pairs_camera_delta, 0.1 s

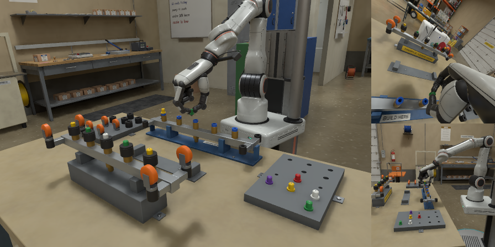R 18 -35 933, -1 95 31, -91 12 -40, 0, tips 24 51 154, 27 79 156, 9 64 89, -14 61 80, -31 59 72. Base. Camera 402, -5 -94 -33

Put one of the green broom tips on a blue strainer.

position x=-33 y=-9 z=+35 rotation rx=+0.3 ry=+0.1 rz=+0.6 thumb thumb_x=+1 thumb_y=+8 thumb_z=-3 index index_x=+1 index_y=-7 index_z=-4 middle middle_x=+0 middle_y=+0 middle_z=+0 ring ring_x=+0 ring_y=+0 ring_z=+0 little little_x=+1 little_y=+0 little_z=+1 | base forward=+0 left=+0 turn_left=+0.0
